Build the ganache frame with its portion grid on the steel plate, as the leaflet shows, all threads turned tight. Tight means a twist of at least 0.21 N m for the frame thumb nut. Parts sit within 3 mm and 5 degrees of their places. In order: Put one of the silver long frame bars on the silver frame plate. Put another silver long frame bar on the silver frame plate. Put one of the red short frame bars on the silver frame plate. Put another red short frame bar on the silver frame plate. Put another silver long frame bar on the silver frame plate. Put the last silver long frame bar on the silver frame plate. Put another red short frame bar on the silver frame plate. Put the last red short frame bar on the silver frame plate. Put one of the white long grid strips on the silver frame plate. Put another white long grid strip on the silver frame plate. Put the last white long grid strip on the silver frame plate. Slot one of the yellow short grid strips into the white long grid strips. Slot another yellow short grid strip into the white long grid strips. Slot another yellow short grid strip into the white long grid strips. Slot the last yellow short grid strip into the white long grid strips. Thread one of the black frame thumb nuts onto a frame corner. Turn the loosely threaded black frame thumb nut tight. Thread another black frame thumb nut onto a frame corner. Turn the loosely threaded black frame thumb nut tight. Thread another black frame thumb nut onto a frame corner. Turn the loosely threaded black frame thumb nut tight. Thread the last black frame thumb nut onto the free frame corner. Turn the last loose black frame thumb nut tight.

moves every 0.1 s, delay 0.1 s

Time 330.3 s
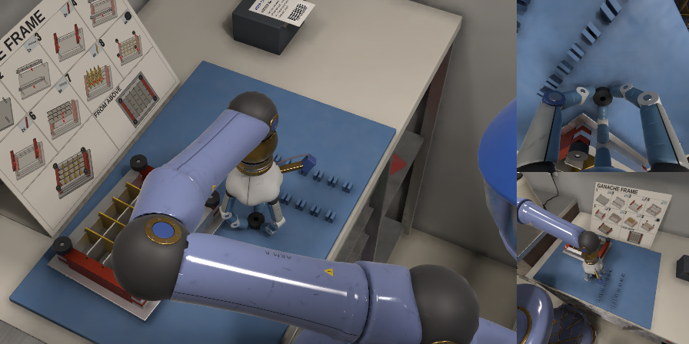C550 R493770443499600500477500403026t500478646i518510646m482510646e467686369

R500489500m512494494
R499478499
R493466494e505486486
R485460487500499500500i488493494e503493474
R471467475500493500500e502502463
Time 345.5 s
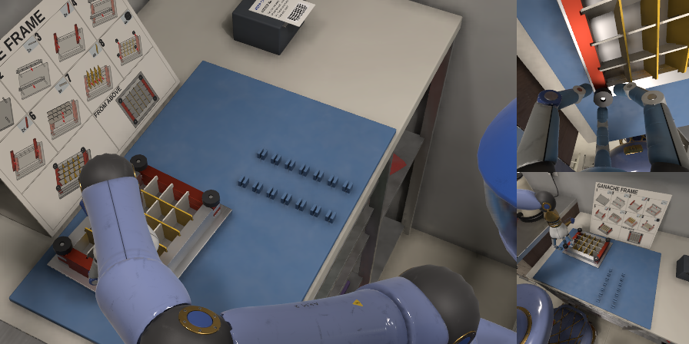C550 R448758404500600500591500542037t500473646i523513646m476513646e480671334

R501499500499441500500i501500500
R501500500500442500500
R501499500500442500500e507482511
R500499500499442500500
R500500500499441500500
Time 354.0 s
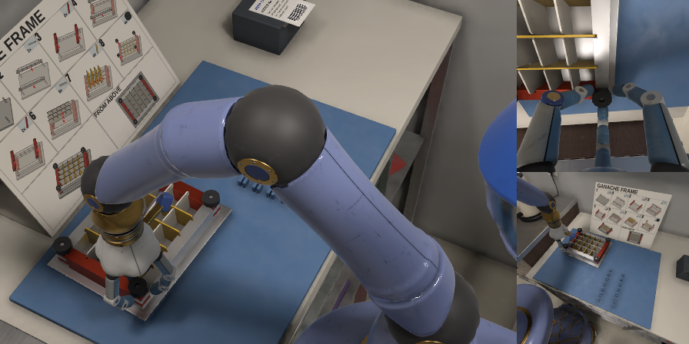C550 R449759405500600500554500416031t500476647i520512646m480511647e501641375

R496500496500486501500t500509496i492495496m512494495
Rt500510496i490494496m516493494
R495499494i493496497
R495499494499501501500
R495499494499520501500m515492494
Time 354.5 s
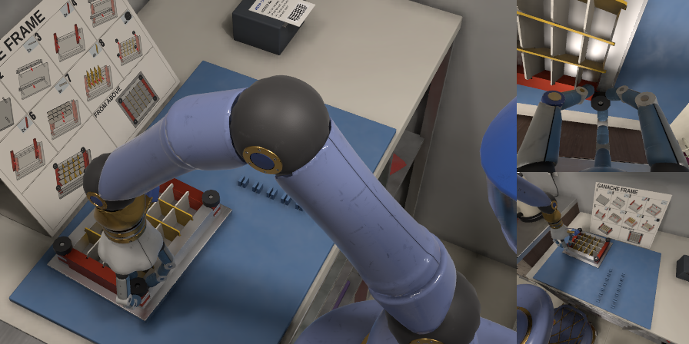C550 R449759406501600500569500428026t500477647i512507643m477513647e502641378

R496499494500543501500
R498499496500555501500
R499500498500559501500i492500498e494502484
R499500499500559500500m507493496
R499499499501559500500i491501497
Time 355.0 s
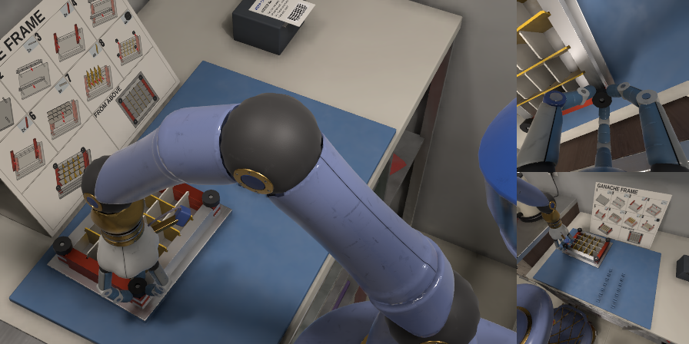C550 R449759404500600500483500401023t500479646i517505644m483512646e499642371

R499499500501560500500m508493496
R499499501501560500500e493505483
R500499501501560500500
R500499501501560500500
R500499501501559500500e492507482
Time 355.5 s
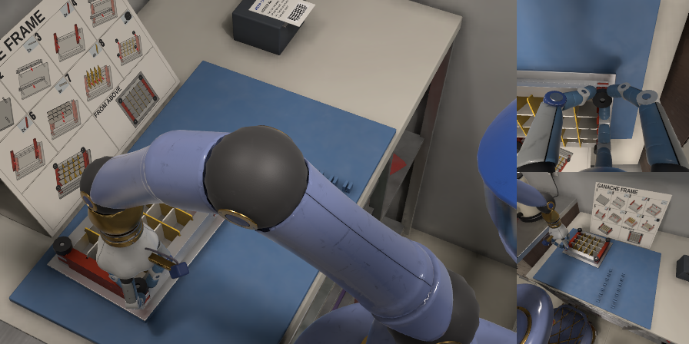C550 R448759404500600500405500469023t500480646i517506644m483513646e496644363

R500499501501559500500t500505498i491500497
R500499501501559500500i490500497m508492495e491510480
R501499502501560500500
R501499502501560500500
R501499501501560500500e491513481
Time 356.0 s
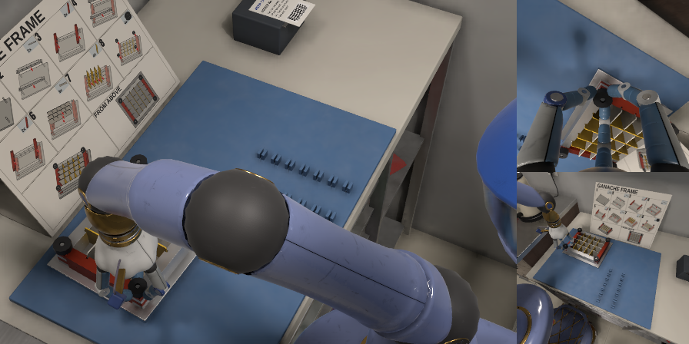C550 R448759404501600500421501561023t500481646i517506644m483513646e492648355

R501500501501560500500i489500496
R501500501501560500500
R501500501501560500500e491516481
R501499501501560500500m508493496
R501499500501559500500
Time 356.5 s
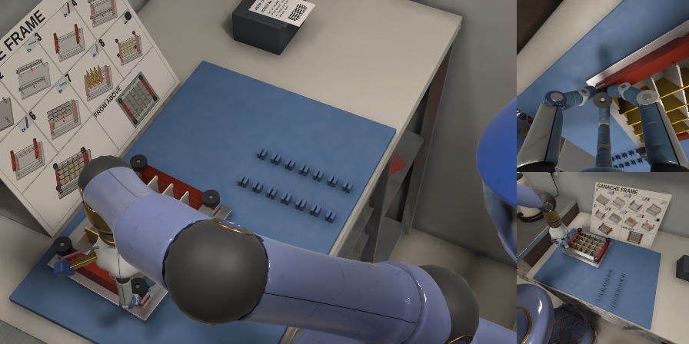C550 R448759404500600500527500596023t500480646i517506644m483513646e486657344

R501500500501559500500e491518483
R501499500501559500500
R501499500500560500500t500504498i492499497m507495496e492519485
R501499500500560501500t500501499i497500499m503498499
R500499499501557500500t500499500i500501500m499500500
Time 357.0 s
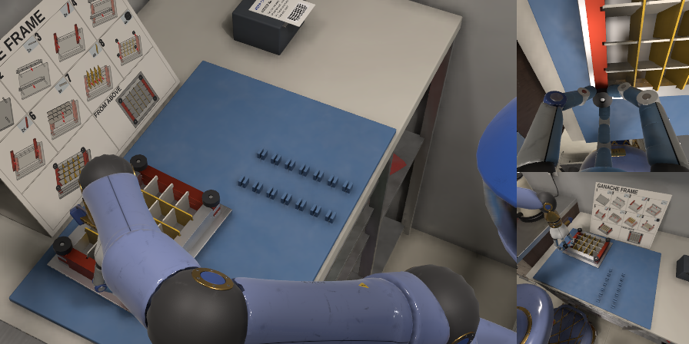C550 R448759404500600499598500521024t500480646i518506644m483513646e482667337

R500499499500538500500t500499500i501501500m499500500
R500500500500515500500t500498500i501502500m498500500
Rt500497500i500502500m497501500
Rt500496500i501503500m496502500
R500499500500497500500m497501500
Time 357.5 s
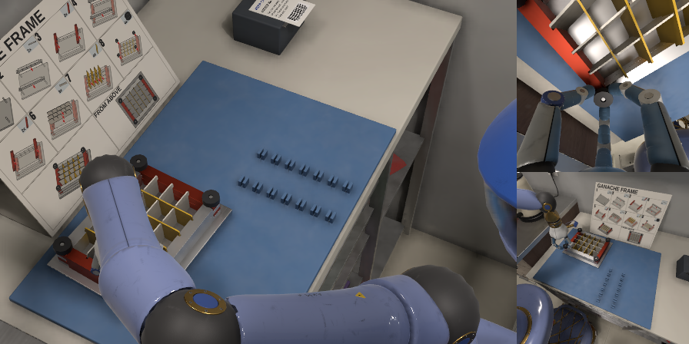C550 R448759404500600499599500488030t500477646i521507645m480515646e481669335

R500500500500478500500i501503500e501496502
R500500500500456500500i501501500
R501500499499444500500t500499501i501502501e506484510
R501499499499442500500i501502501m499499500
R501500500500442500500t500498500i501503501
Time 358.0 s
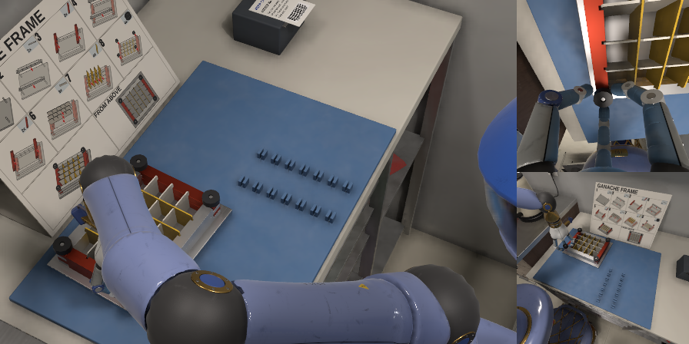C550 R448759404500600499581500558035t500474647i522510645m478515646e483663339

R501500500500441500500t500499500i501503501m499499500e508483514
R501499500499441500500m499499500
R500499500499441500500
R500499501500441500500e508486516
R500499500500441500500
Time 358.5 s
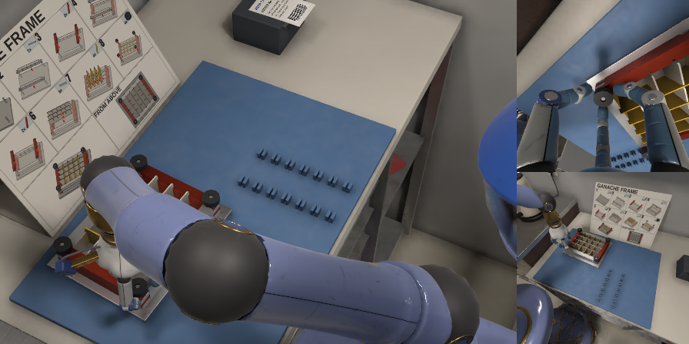C550 R448759404500600499497501600037t500473646i523513646m477513646e487655346

R500500500500441500500
R501500501499442500500
R501499500499442499500e508489517
R500499500500442500500
R500500500500441500500
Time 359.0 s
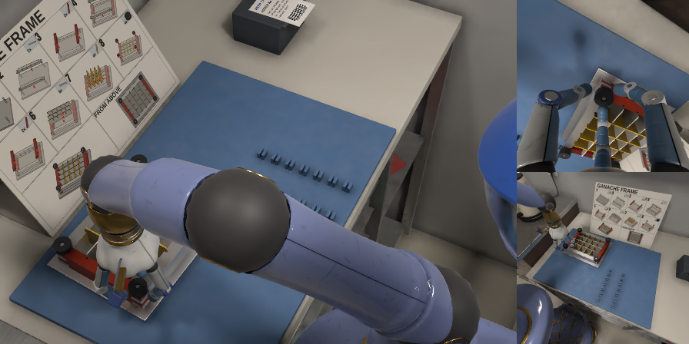C550 R448759404500600500410500544037t500473646i523513646m477513646e492648355

R500500501499442500500e507493516
R500500500499441500500
R500500499499441500500
R500500499499441500500
R499500500500442500500e505496514
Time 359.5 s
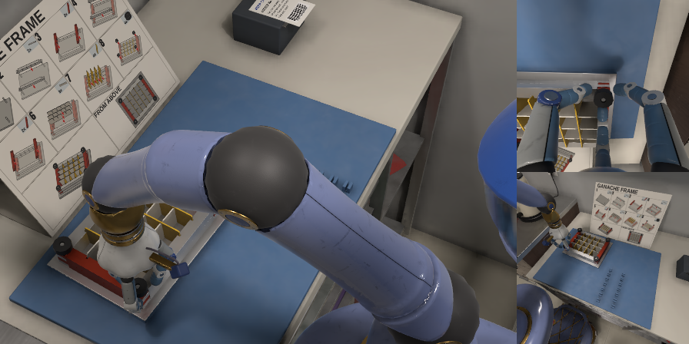C550 R448759404500600500425499434037t500473646i523513646m477513646e497643366

R500500500500441500500
R500500499499441500500
R500500500499442500500
R500500500500441500500t500502500i499499500m501499500e505498512
R500500499500441500500t500507500i494496500m506497500
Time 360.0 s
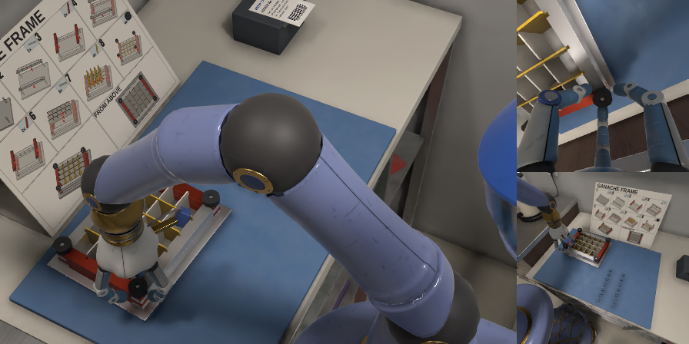C550 R448759404500600500524500403036t500474646i523513646m477513646e500642374

R499500499499444500500t500504500i498499500m502499500
R499500500499464501500t500504498i495497498m505497498
R496500497499485501500t500509496i491495496m510494495
Rt500510496i490494495m514493494
Ri492496497
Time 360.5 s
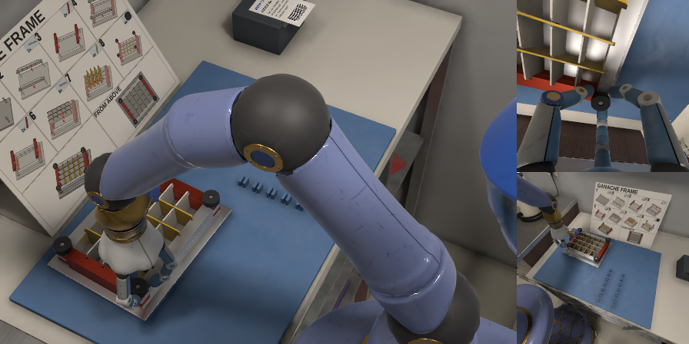C550 R449759406501600500570500428027t500477646i513507643m477512647e502641378

Rm515493494
R496499493500516501500t500513495i493496497m519490492
R496499494500539501500i492496495m520490491
R497500495500554501500
R498500498500558501500i487498494
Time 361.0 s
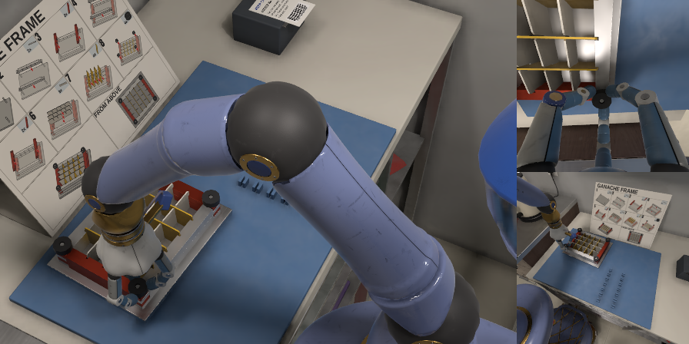C550 R449759405500600500540500408023t500480646i517504644m483512646e501641376

R499499498500559501500m513490493
R499499499500560500500i484499494m512489493e493503484
R499499500500561500500
R499499500500560500500
R499499501501561500500e493505482
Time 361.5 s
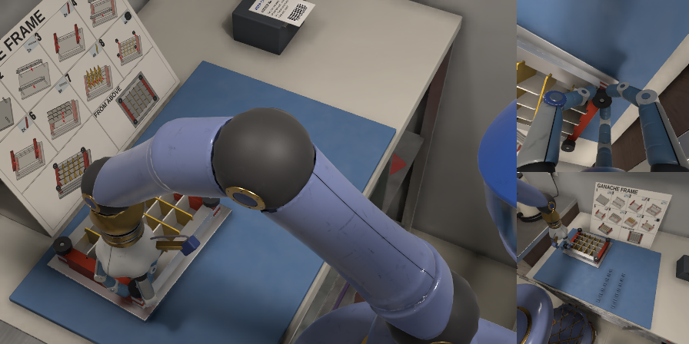C550 R449759404500600500430500428023t500480645i517504644m486516646e498643368

R499499502501561500500m509483493
R500499502501561500500m505479493
R500499503501560500500e492508481
R501499503501560500500i487498494m504479493
R502499503501561500500
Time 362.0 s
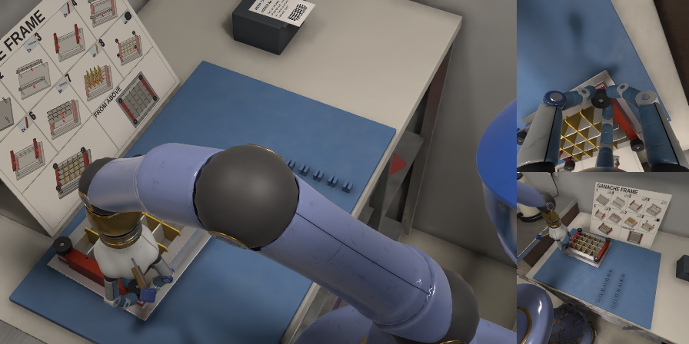C550 R448759403500600500404500528022t500480646i515505644m487516645e493647358

R503499503501560500500
R503499502501560500500e490512479
R502499501501561500500t501510495i485502494
R501499501501560500500t501510495i482505494m505481493
R502500500500482500500t501510495m503478493
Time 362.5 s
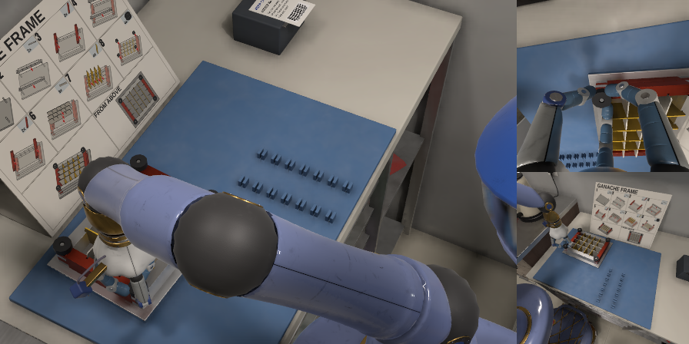C550 R447759404500600500468500595022t500480646i517503643m488517645e489651351

hold
R502499500t501509496i485501495m510484493
Rt501509496i488498495m514490493e499502497
hold
R503500501500504500500t501509496i489496495m516491492
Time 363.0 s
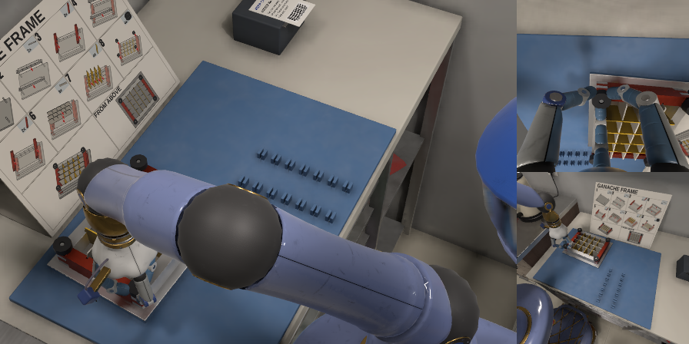C550 R447759403500600500444500583022t500481645i514507644m479509646e490650352

R503500501500511500500
R502499501500517500500t501508496m517491492
R502499501500520500500
R502500501500517500500
hold
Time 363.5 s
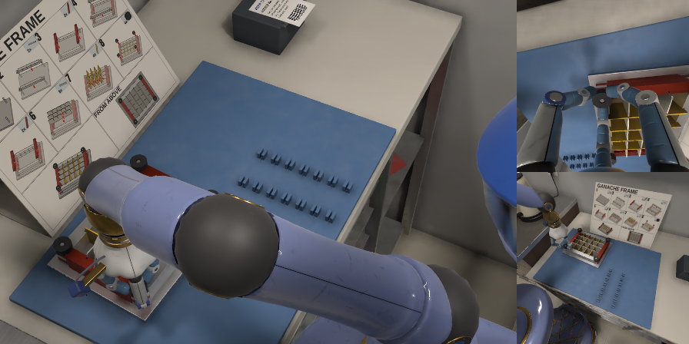C550 R448759404500600500465500594022t500481645i516504644m482511646e490651350

R501499500500504500500t501508497i485499494m513489493
hold
hold
R502500500500508500500
R502500500500516500500
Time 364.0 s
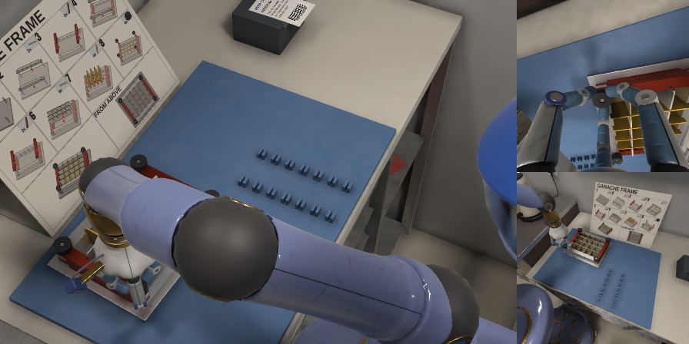C550 R448759404500600500474500596022t500481645i517504644m483512646e489652349

R501499500500520500500
R501499500500519500500i484502494
R501500500500513500500e497505494
Rt501508497i482504494m510484493
R501499501
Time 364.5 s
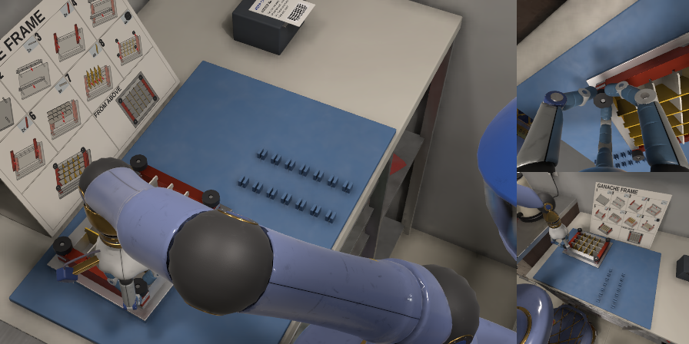C550 R448759404500600500497500600022t500482645i517502644m485515645e488654347

Rt501507497i483505494m509482493
R501500501500502500500
R501500501500506500500t501507496i482506493m508481492
R501499501500510500500
R501499500500508500500t501508496i481508493
hold
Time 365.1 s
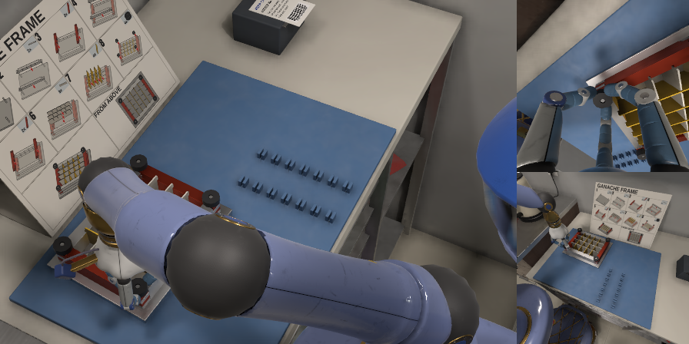C550 R447759404500600500504500600022t500481645i517501643m485516646e488655347

Rt501508497m507479492
hold
R502499501t501506498i487503496m508486495
Rt500502499i496501499m502495499
R502498500t500499500i500501500m499500500
Ri501502500m498500500
Rt500498500m497500500
Rt500498500i500503500m497501500
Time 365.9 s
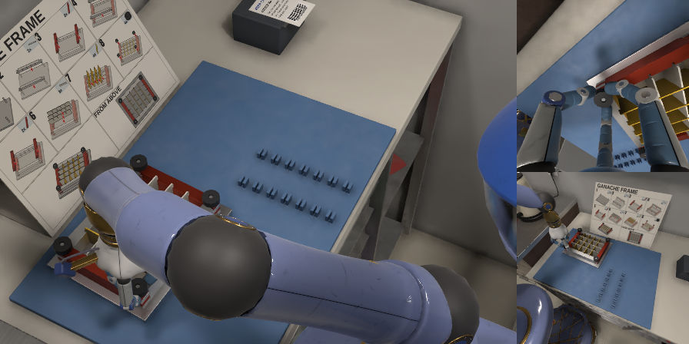C550 R448759404500600500506500600026t500479645i520501644m484517646e488655346

R500497501t500496500i501503500m497502500
R500490501t500498500i501504500
R500480500m499501500
R500468499t500493500i506508501m493501500
R502459499t500486501i512512502m487502501e518485496
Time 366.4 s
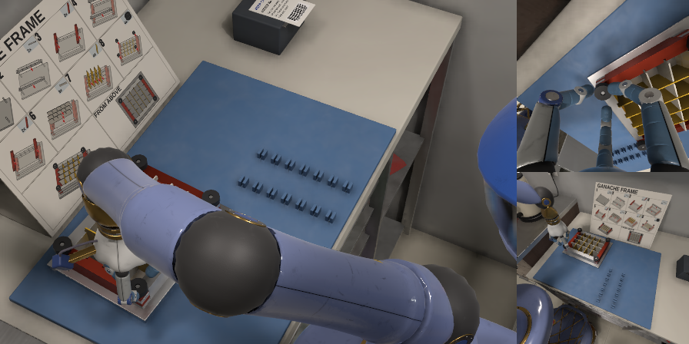C550 R448753404500600500506500600032t500476646i521505644m481518646e490653346

R508452497t500483501i515514503m484504501e524482494
R516451494e530479494
R526465491t500493500i506506501m493502500
R534483488
R531494489500500498500i501502500
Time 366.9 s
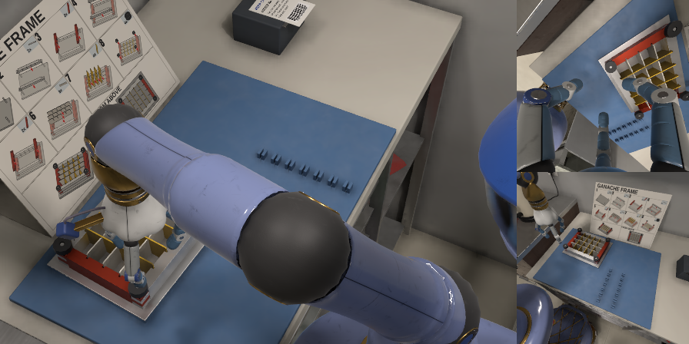C550 R458731400499600500506500600068t500457646i537520647m464522647e508640342

R523498492
R512500496
hold
hold
hold
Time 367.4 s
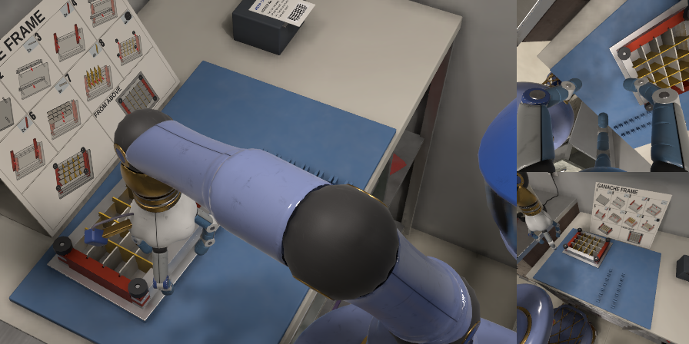C550 R464731398501600500506500600069t500457646i537521647m463522647e514637341

hold
hold
hold
hold
hold
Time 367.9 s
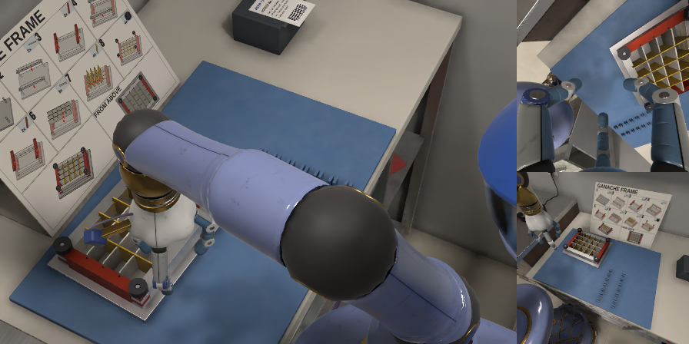C550 R464731398501600500506500600069t500457646i537521647m463522647e514637341

hold
hold
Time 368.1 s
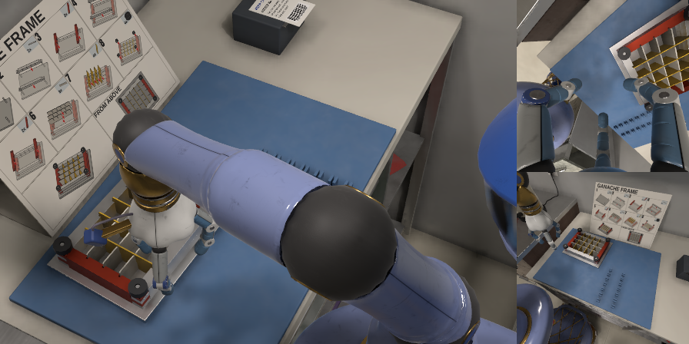C550 R464731398501600500506500600069t500457646i537521647m463522647e514637341

hold
hold
R500500500
done
